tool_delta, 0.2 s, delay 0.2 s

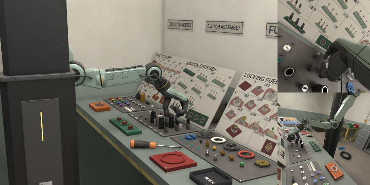R 167 486 1618, -1 100 0, 94 1 34, 4, tips 22 39 129, 24 73 131, 8 52 89, -14 49 79. Base. Camera 1347, 0 22 98, 100 1 0

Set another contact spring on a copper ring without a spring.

R501500520500500500500t500500500i500500500m500500500r500500500 B500500500
